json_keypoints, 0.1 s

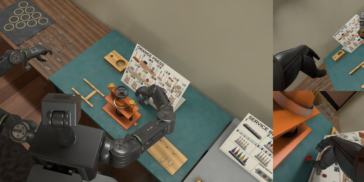R 607 -226 69, -1 0 -100, 52 86 0, 36, tips 12 15 104, 20 63 105, 5 63 105, -8 33 55, -18 33 50. L 559 310 377, 34 -25 -91, -74 52 -42, 23, tips 13 -15 104, 12 -64 105, 6 -36 62, -8 -34 55, -18 -33 50. Base. Camera -289 -322 1622, 52 7 -85, 22 -98 5
{"right": {"points": [608.0, -225.5, 188.8, 592.9, -249.6, 68.9, 621.8, -201.8, 68.7], "thumb": [12.5, 14.8, 104.0], "index": [20.4, 63.4, 105.1], "middle": [5.0, 63.3, 105.4], "ring": [-8.2, 33.4, 55.3], "little": [-18.4, 33.3, 49.6]}, "left": {"points": [517.9, 339.4, 486.0, 543.4, 321.1, 368.3, 575.2, 298.8, 386.4], "thumb": [12.8, -14.7, 104.3], "index": [12.4, -64.0, 105.4], "middle": [5.6, -36.2, 62.0], "ring": [-8.2, -34.0, 55.2], "little": [-18.1, -32.9, 49.6]}, "base": [0.0, 0.0, 0.000]}

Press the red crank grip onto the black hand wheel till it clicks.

{"right": {"points": [606.0, -226.1, 180.5, 591.8, -250.1, 60.5, 620.2, -202.2, 60.5], "thumb": [12.6, 14.6, 104.0], "ring": [-8.2, 33.3, 55.3], "little": [-18.3, 33.3, 49.6]}, "left": {"points": [517.7, 339.6, 485.9, 543.1, 321.2, 368.1, 575.0, 298.9, 386.3], "thumb": [12.8, -14.1, 104.5], "index": [12.5, -64.2, 104.7], "middle": [5.6, -36.3, 62.1], "ring": [-8.2, -34.0, 54.4], "little": [-17.4, -33.1, 48.8]}, "base": [0.1, -0.1, 0.000]}
